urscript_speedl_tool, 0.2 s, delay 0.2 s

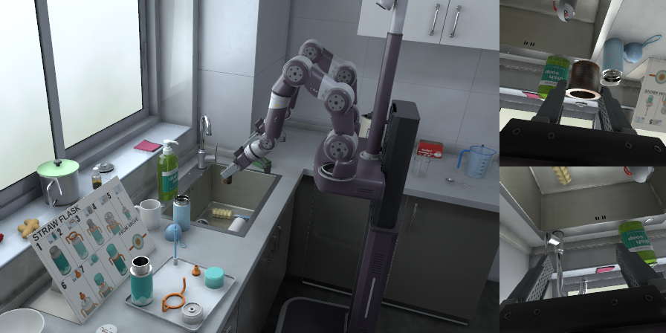R 47 762 1895, -65 75 16, -24 0 -97, 94. L -37 759 1564, -66 72 23, -33 0 -94, 48. Base. Camera 995, 3 42 91, 100 -6 0

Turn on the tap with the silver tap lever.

speedl(in_tool([0.000, 0.000, 0.000, 0.00, 0.00, 0.00]), a=5) # right
rq_move(0) # right
speedl(in_tool([0.000, 0.000, 0.000, 0.00, 0.00, 0.00]), a=5) # left
rq_move(152) # left
set_base([0.000, -0.170, -0.10])
